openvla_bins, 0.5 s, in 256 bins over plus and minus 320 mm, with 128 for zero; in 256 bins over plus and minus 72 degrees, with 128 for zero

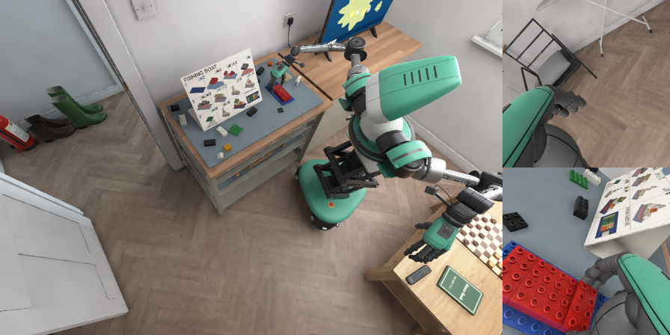R 162 -513 1419, -5 54 84, -83 44 -34, 57, tips 14 10 125, 23 82 125, 6 82 125, -10 43 56, -22 42 51. L 570 254 786, -4 47 88, 58 -71 41, 96, tips 15 12 123, 21 -106 124, 4 -106 125, -13 -107 122, -28 -104 102. Base. Camera 1054, 4 -46 -88

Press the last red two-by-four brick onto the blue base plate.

128 130 129 137 128 128 112 128 128 128 128 128 128 128 128 128 128 128 128 128 128 128 128 128 128 128 128 128 255 128 128 128 128 128 128 128 128 128 128 128 128 128 128 128 128 128 128
